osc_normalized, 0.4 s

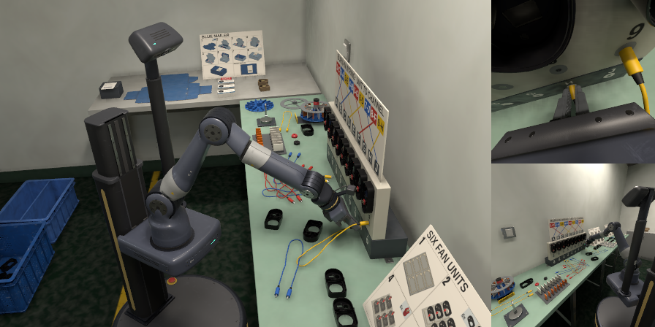R 658 249 49, 52 38 -76, 59 -81 0, 11. Base. Camera 1049 -874 956, -51 70 -49, 83 56 -6

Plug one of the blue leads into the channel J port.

[-0.006, -0.006, 0.003, -0.009, 0.003, 0.001, 0.59, 0.001, 0.001, 0.001]
